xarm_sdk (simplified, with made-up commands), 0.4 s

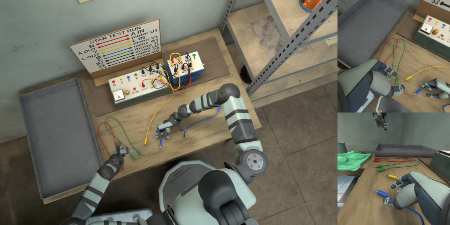R 402 -16 854, -51 49 -71, 69 72 0, 17, tips 12 19 104, 13 60 105, 6 36 62, -8 34 55. L 428 151 1012, -7 -75 -65, -56 -51 65, 18, tips 13 -18 104, 12 -61 106, 5 -36 62, -8 -34 55. Base. Camera 210 71 2268, 20 -13 -97, -58 -82 0
right.set_servo_cartesian([401.7, -16.2, 853.9, -179.9, -44.8, 136.1])
right.set_gripper_position(176)
right.move_thumb(12.4, 18.8, 104.3)
right.move_index(12.9, 60.1, 105.2)
right.move_middle(5.7, 36.2, 62.2)
right.move_ring(-8.1, 33.5, 55.0)
left.set_servo_cartesian([427.6, 151.4, 1011.8, 135.3, -22.9, -26.5])
left.set_gripper_position(185)
left.move_thumb(12.7, -18.2, 104.0)
left.move_index(12.5, -60.6, 105.6)
left.move_middle(5.5, -36.2, 62.4)
left.move_ring(-8.2, -33.8, 55.3)
base.move(0.0, 0.0, 0.0)

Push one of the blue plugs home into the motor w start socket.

right.set_servo_cartesian([398.6, -9.5, 848.8, -179.9, -44.8, 135.8])
right.set_gripper_position(131)
right.move_thumb(12.4, 22.3, 104.3)
right.move_index(12.5, 57.1, 105.2)
right.move_middle(5.7, 36.3, 61.8)
right.move_ring(-8.1, 33.5, 55.1)
left.set_servo_cartesian([427.3, 151.0, 1012.1, 135.3, -22.9, -26.5])
left.set_gripper_position(186)
left.move_thumb(12.8, -18.3, 104.0)
left.move_index(12.4, -60.6, 105.8)
left.move_middle(5.4, -36.2, 62.9)
left.move_ring(-8.2, -33.8, 55.4)
